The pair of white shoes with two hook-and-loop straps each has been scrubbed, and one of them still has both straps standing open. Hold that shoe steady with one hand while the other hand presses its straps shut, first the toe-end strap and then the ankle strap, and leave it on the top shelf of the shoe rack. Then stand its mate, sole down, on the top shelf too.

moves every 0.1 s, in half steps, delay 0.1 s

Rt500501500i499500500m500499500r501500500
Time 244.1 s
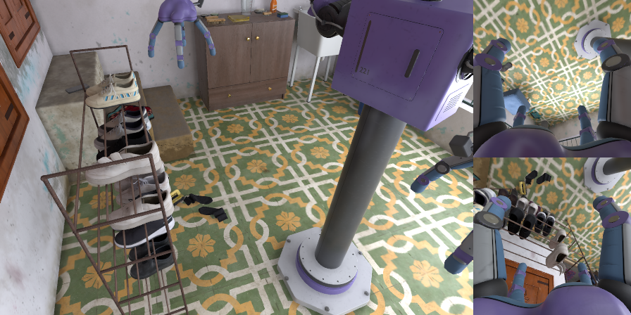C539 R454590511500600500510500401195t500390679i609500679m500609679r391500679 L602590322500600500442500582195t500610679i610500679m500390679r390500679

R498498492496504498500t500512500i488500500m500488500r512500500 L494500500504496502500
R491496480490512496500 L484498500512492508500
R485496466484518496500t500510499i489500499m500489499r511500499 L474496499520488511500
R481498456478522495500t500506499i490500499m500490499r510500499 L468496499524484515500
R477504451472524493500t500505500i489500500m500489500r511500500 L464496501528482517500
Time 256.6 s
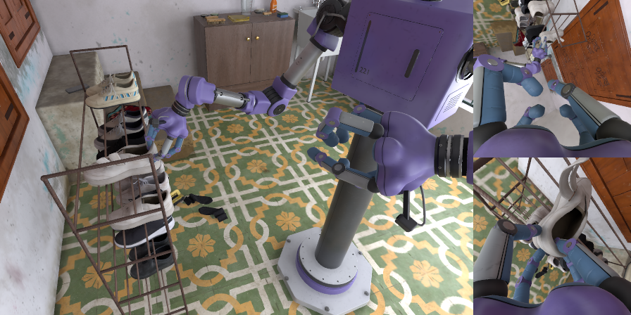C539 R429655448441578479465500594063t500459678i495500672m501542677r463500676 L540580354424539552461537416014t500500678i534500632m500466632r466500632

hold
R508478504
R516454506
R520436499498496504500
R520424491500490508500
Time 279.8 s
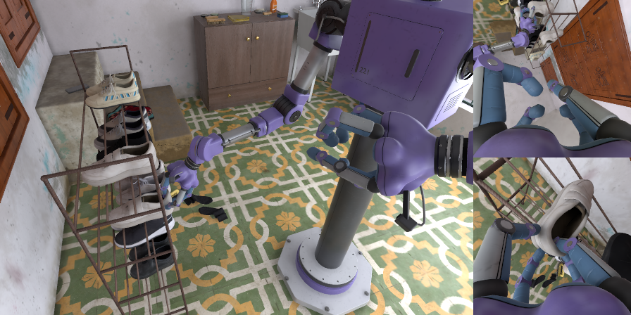C539 R435711446441578478465500594062t500456677i496500672m500538678r464500675 L540580355424538552461537416014t500500679i534500632m500466632r466500632

R554476519
R561480522
R552486519i482501485
R538490513
R518494506
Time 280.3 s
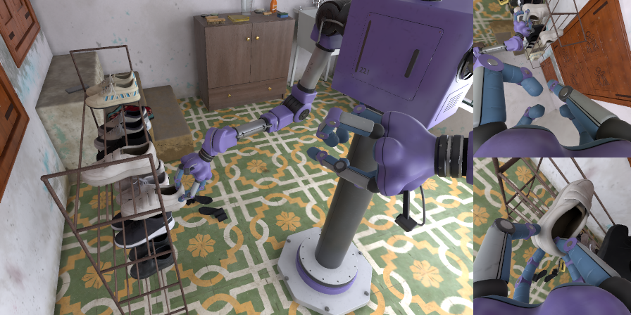C539 R449706451441578478465500594062t500456677i496500672m500538678r464500675 L540580355424538552461537416014t500500679i534500632m500466632r466500632

R506498502
hold
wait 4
R500500500
Ri483500486r522499489
hold
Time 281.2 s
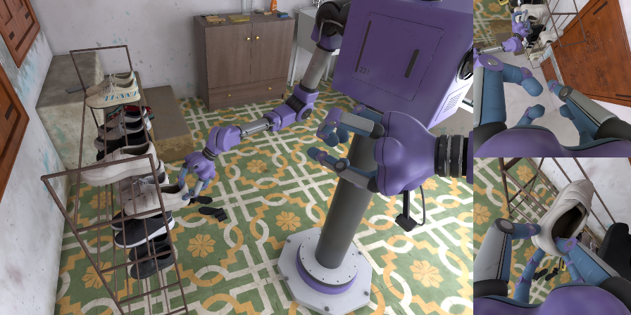C539 R451706452442578478465500594062t500456677i496500672m500538678r464500675 L540580355424538552461537416014t500500679i534500632m500466632r466500632

hold
R503486520500500500500
R507470544502498498500
R516454566504496494500
R526442575506496492500
R536432577508496492500
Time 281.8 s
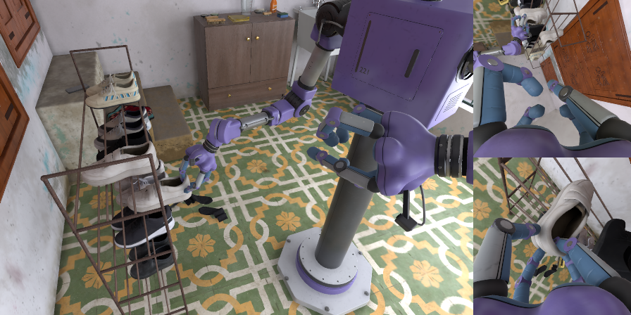C539 R453699462445581479464499593062t500456677i496500672m500538678r464500675 L540580355424538552461537416014t500500679i534500632m500466632r466500632

R546428573510496494500
R554426565512498494500
R562426558514500494500
R571428548516502498500
R577430542516504504500
